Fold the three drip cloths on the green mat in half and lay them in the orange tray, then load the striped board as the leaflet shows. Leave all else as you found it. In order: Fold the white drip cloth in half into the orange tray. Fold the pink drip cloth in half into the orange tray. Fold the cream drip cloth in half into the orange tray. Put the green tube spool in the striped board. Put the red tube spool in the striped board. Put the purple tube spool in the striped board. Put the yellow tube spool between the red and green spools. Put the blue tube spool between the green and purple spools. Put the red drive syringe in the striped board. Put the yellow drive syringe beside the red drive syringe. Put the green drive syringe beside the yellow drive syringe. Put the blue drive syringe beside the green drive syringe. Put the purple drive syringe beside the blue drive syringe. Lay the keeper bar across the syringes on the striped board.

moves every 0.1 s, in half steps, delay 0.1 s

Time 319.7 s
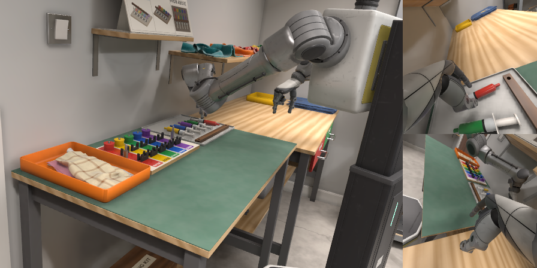C517 R605577617500600500408500461047t512508634i516594636m507547581r489543571e686467649 L518597638516599495470500405020t514475635i517424636m506453580r489456571e516553532

L502510498
L500510496
L500510496
L500510496
L500510496
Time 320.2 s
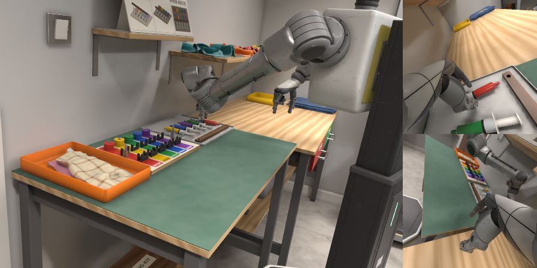C517 R605577617500600500408500461047t512508634i516594636m507547581r489543571e686467649 L518600639516599494469500405021t514475635i517424636m506453580r489456571e517553532

L498510498
L500510498
L500508498
L500508496
L500506496
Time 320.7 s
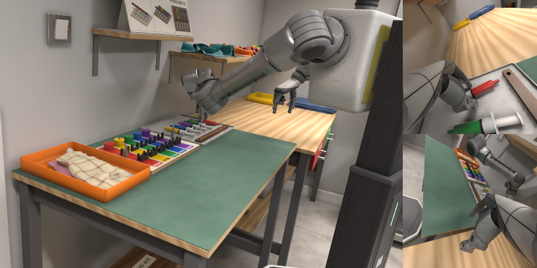C517 R605577617500600500408500461047t512508634i516594636m507547581r489543571e686467649 L518603639516599494469500405021t514475635i517424636m506453580r489456571e518554533

L500506496
L500504498
L500498496
hold
L500498498
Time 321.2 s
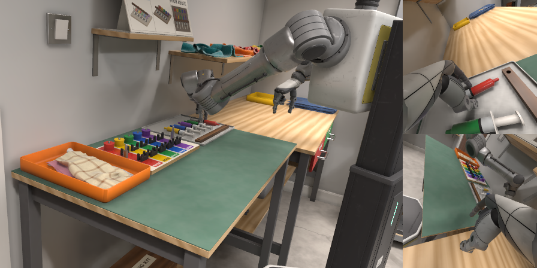C517 R605577617500600500408500461047t512508634i516594636m507547581r489543571e686467649 L518604639516599494469500405021t514476635i517424636m506453580r489456571e519554533

Lt500500499
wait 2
Li500501500
Lt500497501i499504500
Li499505500
Lt501496501i500505500
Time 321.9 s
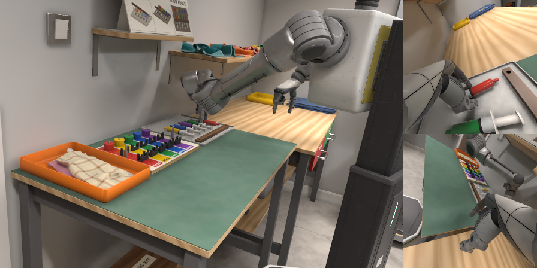C517 R605577617500600500408500461047t512508634i516594636m507547581r489543571e686467649 L518604639516599494469500405019t514474634i516425636m506453580r489456571e519554533

Lt501494500i500506500
Lt501494500i500506500
Lt501494500i500506500
Lt501495500i501507500
Lt501496499i501504499
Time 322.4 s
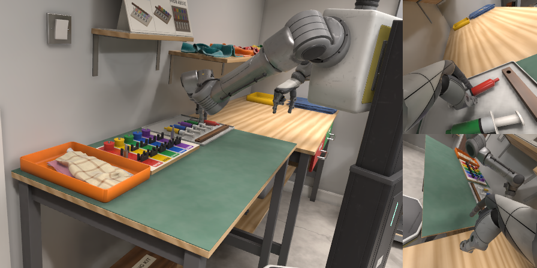C517 R605577617500600500408500461047t512508634i516594636m507547581r489543571e686467649 L518604639516599494469500405010t515468635i516433636m506453580r489456571e519554533

Lt501491497i502509497m500500498r500500498
Lt501486495i502513495m500500496r500500497
Lt502484495i502514495r500500497
Lt501487496i501512496m500500497r500500497
Lt501492498i501507498m500500497r500500497
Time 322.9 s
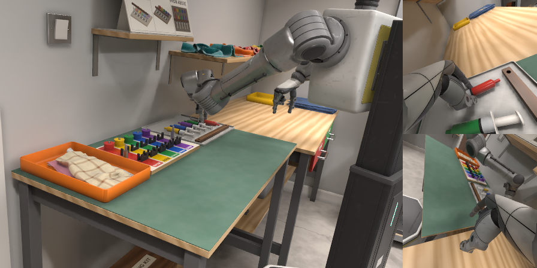C517 R605577617500600500408500461047t512508634i516594636m507547581r489543571e686467649 L518604639516599494469500405007t516467634i517435636m506453576r489456568e519554533

Lt500494498i500506498m500500497r500500497
Lm500500497r500500497
Lm500500497r500499497
Lt501493499m500500497
hold
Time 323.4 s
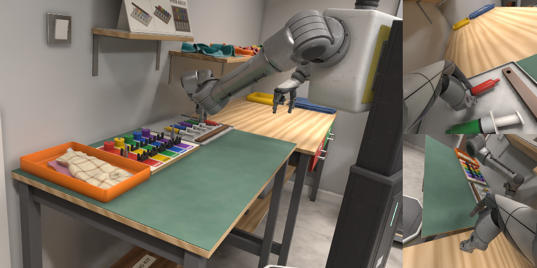C517 R605577617500600500408500461047t512508634i516594636m507547581r489543571e686467649 L518604639516599494469500405008t516468634i517434635m507452572r489456564e519554533

hold
hold
L500494496
L500490496
L500484498
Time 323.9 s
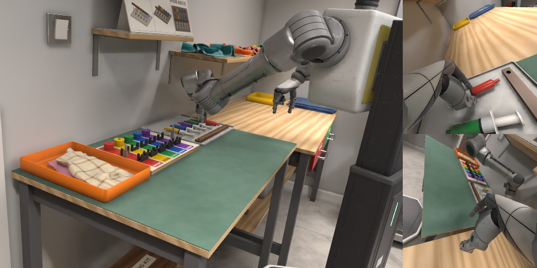C517 R605577617500600500408500461047t512508634i516594636m507547581r489543571e686467649 L518604639516599494469500405008t516468634i517434635m507452571r489455563e519554533

L500482498
L501478494
L499476490
L499474488
L498476486
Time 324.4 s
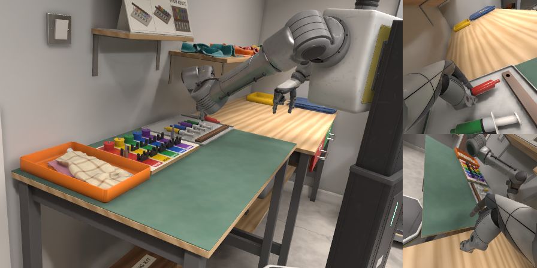C517 R605577617500600500408500461047t512508634i516594636m507547581r489543571e686467649 L518599638516599495469500405008t516468634i517434635m507452571r489455563e517553532

L499484488
hold
hold
hold
L498490486500498498500
L495482471500496500500
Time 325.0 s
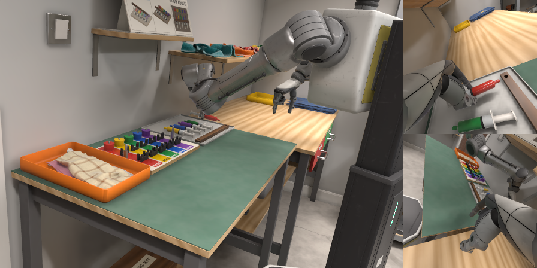C517 R605577617500600500408500461047t512508634i516594636m507547581r489543571e686467649 L518597637516599494469500405008t516468634i517434635m507452571r489455563e516553530

L492480463500490500500
L492480461500486500500t501491498i501507498r500499499
L492480461500480498500t501490497i501509497m500499499
L492482461500476498500t501488497i501510497m500499498r500499498
L491484457500470500500t501487496i502512496
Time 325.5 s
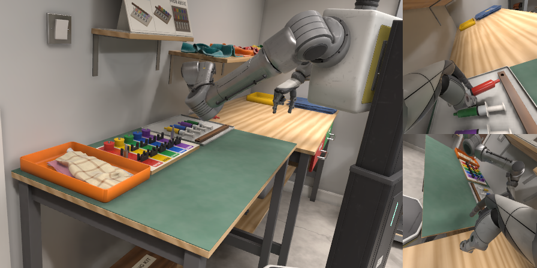C517 R605577617500600500408500461047t512508634i516594636m507547581r489543571e686467649 L516592629517598497479500402008t516467634i517434635m507452570r489455562e513558521

L493484455500468500500t501486496i502513496m500500498r500499499
L493486453500466500500t501486496i502514496
L493488453498466500500t501486496
L493488449498466500500t501486496i502514495r500500499
L496488447500466500500t501486496
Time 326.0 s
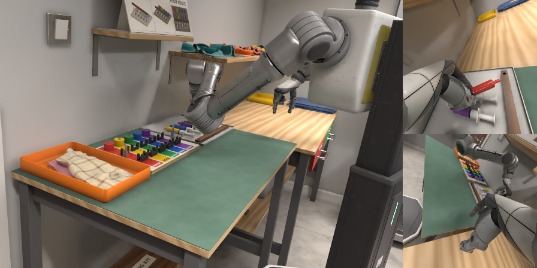C517 R605577617500600500408500461047t512508634i516594636m507547581r489543571e686468649 L514589618517598502508500400008t516467634i517434636m507452568r489453561e514566508

L496488443500466500500
L496488441498466500500
L497488439498466500500
L497490437498466500500
L497490437498468500500
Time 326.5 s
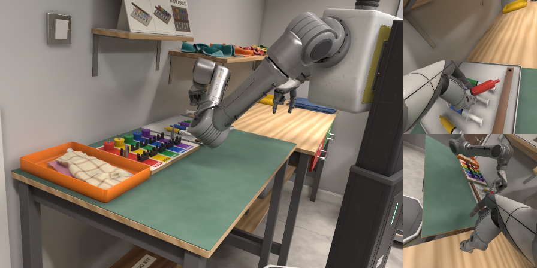C517 R605577617500600500408500461047t512508634i516594636m507547581r489543571e686468649 L513586604516598507538500407008t516467634i517435635m507452568r489454560e519573497

L495490437498468500500
L493492437498466500500
L491494435498466500500
L491494437498466500500
L487496438498466502500
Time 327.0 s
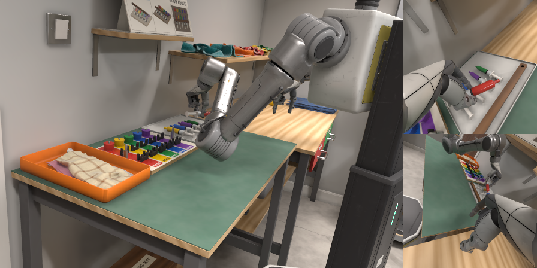C517 R605577617500600500408500461047t512508634i516594636m507547581r489543571e686468649 L511584589514598512564500423008t516467634i517435635m507452568r489454560e525579487

L482496440498466502500
L478498439498466500500
L476498439498466500500
L472500439498466500500
L471500436498466500500
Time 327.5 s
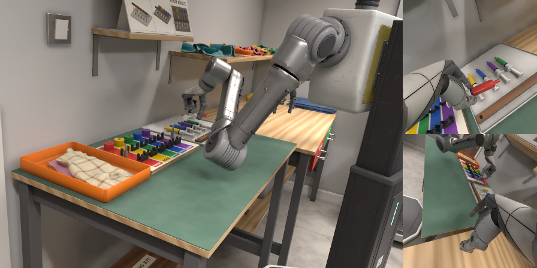C517 R605577617500600500408500461047t512508634i516594636m507547581r489543571e686468649 L506583573510598515584500446008t516467634i517435635m507452568r489454560e531583479

L469500434498466500500
L467500432498466502500
L465500430498466502500e509502471
L466500428498466500500e507502471
L466500428498466500500t501486496e507502473
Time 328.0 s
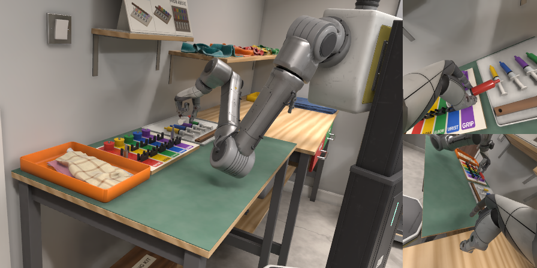C517 R605577617500600500408500461047t512508634i516594636m507547581r489543571e686468649 L498583557505598517596500474008t516467634i517435635m507452568r489454560e536585472

L464502428498466500500t501486496
L463500430498466500500t501486496
L465500430498466500500t501486496
L465500432498466500500t501486496
L467500434498466500500t501486496
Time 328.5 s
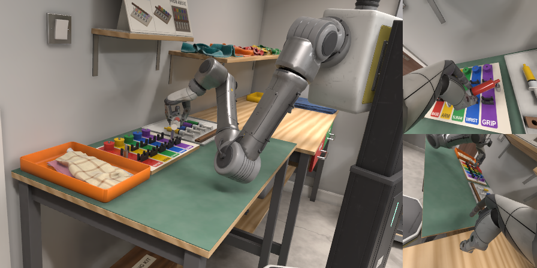C517 R605577617500600500408500461047t512508634i516594636m507547581r489543571e686468649 L488582539500598518600500504008t516467634i517435635m507452568r489454560e539586465

L469500436498466500500t501486496e501498488
L470500440498466500500t501486496
L470500444498466502500t501486496e509504509
L471500451498466502500t501486496e538522554
L475500453498464500500t501486496e548526578
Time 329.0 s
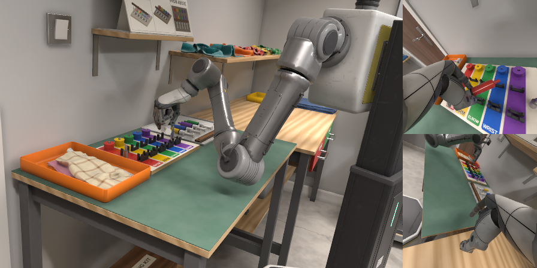C517 R605577617500600500408500461047t512508634i516594636m507547581r489543571e686468649 L480582523494598517594500533008t516467634i517435635m507452568r489454560e541587462

L478502457498464500500t501486496e540520579
L478502461498466500500t501486496e525510567
L476502463498466500500t501486496e514504558
L474502465498466500500t501486496e504500553
L471504467498466500500t501486496e499498548
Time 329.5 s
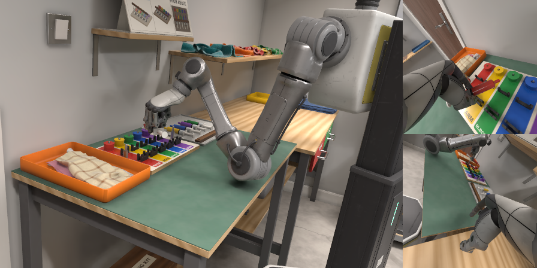C517 R605577617500600500408500461047t512508634i516594636m507547581r489543571e686468649 L473582512490598515580499561008t516467634i517435635m507452568r489454560e550591479

L471504469498466500500t501486496e493496546
L475506473498466500500t501486496e493492546
L478506478498466500500t501486496e491492545
L482506482498468500500t501486496e491492543
L483504486498472502500t501486496e490492539
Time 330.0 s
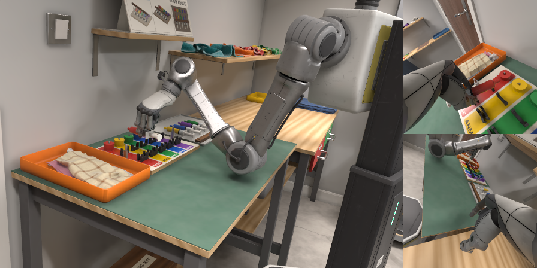C517 R605577617500600500408500461047t512508634i516594636m507547581r489543571e686468649 L467584505486598511558499582008t516467634i517435635m507452568r489454560e549589490

L487506493498478502500t501488497i502511497e493492531
L492508495500482500500t501490497i502510497e495494524
L494510495500488500500t501494499i501506499
L496512496500492500500m500500501r500500501
L496516496m500500502r500500502
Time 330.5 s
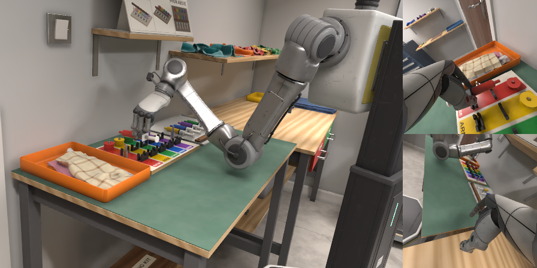C517 R605577617500600500408500461047t512508634i516594636m507547581r489543571e686468649 L463586502484598507541500591008t516467634i517434636m507452568r489454560e547588497

L498518498i501507498r500501502
L498520498
L500518498
L500510498
hold
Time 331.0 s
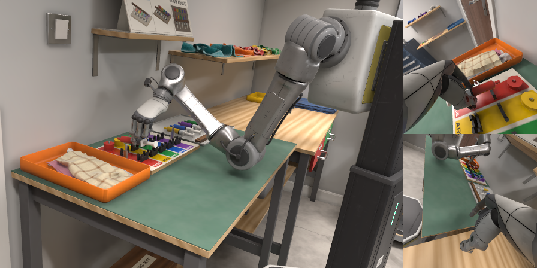C517 R605577617500600500408500461047t512508634i516594636m507547581r489543571e686468649 L463591502484599507540500592009t516467634i517434636m507452569r489455562e549589497

L500500498
hold
hold
hold
L500500498502500502500
L500504498502500504500
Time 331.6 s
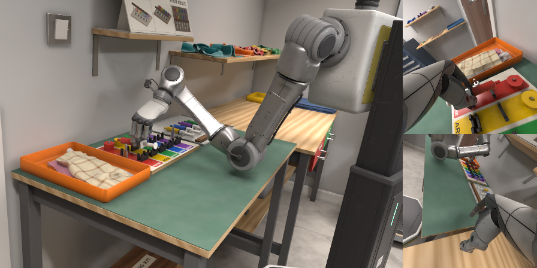C517 R605577617500600500408500461047t512508634i516594636m507547581r489543571e686468649 L463591502484599507540500592009t516467634i517434636m507452569r489455562e550589497

L502508498504500504500
L502508498503502506500
L502510498503502506500
L500510498503500508500
L500508498503500506500
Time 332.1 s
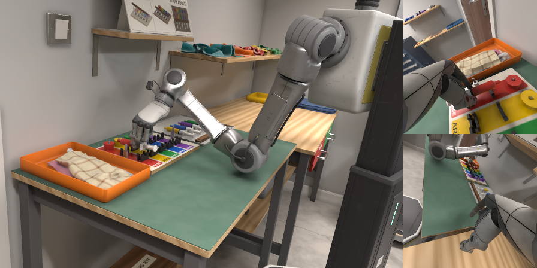C517 R605577617500600500408500461047t512508634i516594636m507547581r489543571e686468649 L463593502480598509541500591009t516467634i517434636m507452569r489455562e553590495

L502506498504500504500
L502504498502500502500
hold
hold
hold
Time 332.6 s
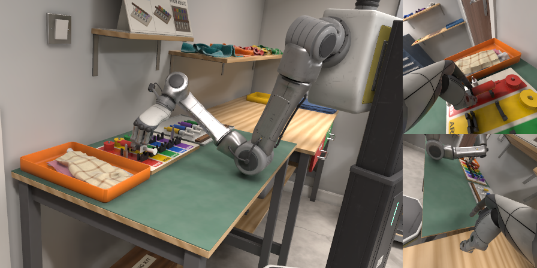C517 R605577617500600500408500461047t512508634i516594636m507547581r489543571e686468649 L463595502477597511540500591009t516467634i517434636m507452569r489455562e556591495

hold
hold
L500500498
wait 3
L500502498
L500504498
L500508498
L500508498
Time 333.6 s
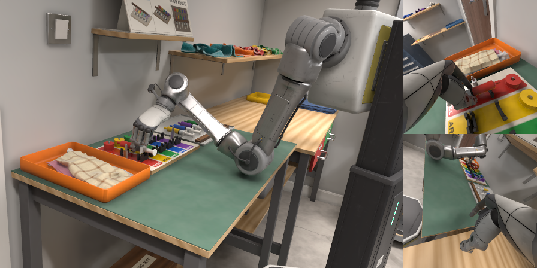C517 R605577617500600500408500461047t512508634i516594636m507547581r489543571e686468649 L463596502477597511540500591009t516467634i517434636m507452569r489455562e556591495

L500508498
L500508498
L500510498
L500510498
L502508498
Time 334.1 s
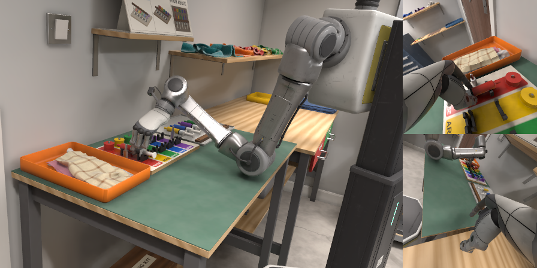C517 R605577617500600500408500461047t512508634i516594636m507547581r489543571e686468649 L462598503477597511540500591009t516467634i517434636m507452569r489455562e557591494

L502508498
L500506498
hold
L500502498t502493498
Lt503491497i501508497
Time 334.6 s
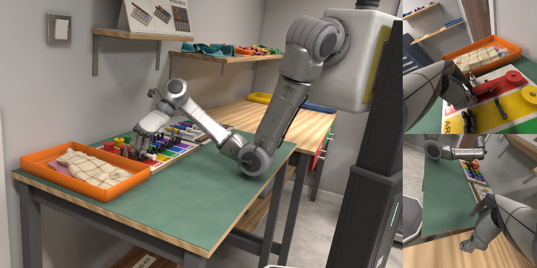C517 R605577617500600500408500461047t512508634i516594636m507547581r489543571e686468649 L463599503476597511540500591009t516467634i517434636m507452569r489455562e558591494

Lt503490497i501510497m500500499r500499499
Lt501495499i500505499
Lt500501500i500500501m500500501r500501500
Lm500500501r500501501
Lt500501501i501499500
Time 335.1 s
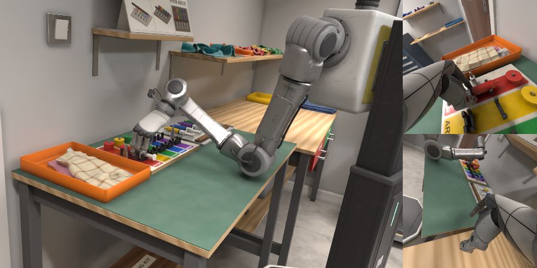C517 R605577617500600500408500461047t512508634i516594636m507547581r489543571e686468649 L463600503477597511540500591009t516468634i517433636m507452569r489455562e558591494

Lt500501500i500499499
Lt500502500
Lt499505500i499495500
Li499494500m500500502r500501504
Lt500502500m500503505r500501506
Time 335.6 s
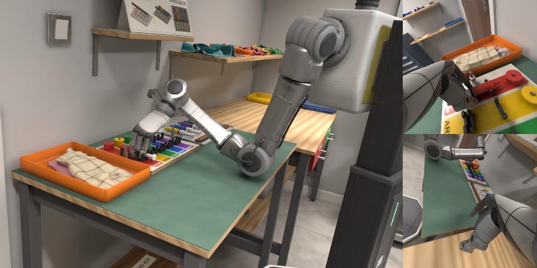C517 R605577617500600500408500461047t512508634i516594636m507547581r489543571e686468649 L463600503477597511540500591015t515472634i517430636m507452570r489455562e558591494

Lm500502505r500501506
Lt500499500m500500503r500501505
Lm500500502
Li500501500m500500502r500500502
Lm500500502
Lm500500502
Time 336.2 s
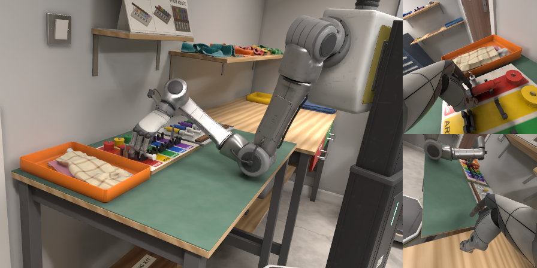C517 R605577617500600500408500461047t512508634i516594636m507547581r489543571e686468649 L463600503477597511540500591016t515472634i516426636m507454577r489456571e558591494

Lm500500502
Lm500500502
L500492496m500500502
L500478496m500499502
L500468498
L500468498
L500470498500502500500e482496500
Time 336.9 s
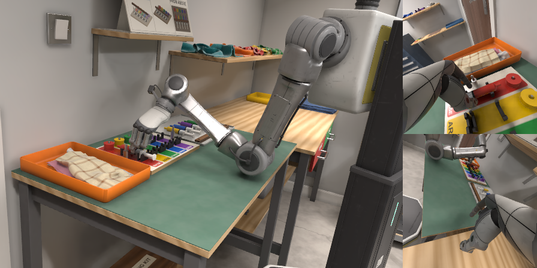C517 R605577617500600500408500461047t512508634i516594636m507547581r489543571e686468649 L463595502476597511540500591016t515472634i516427636m507453580r489456571e557591495

L502472498500504500500e482496496
L502472498500510498500
L502474498498516498500
L506476501498524498500
L511478505498530496500
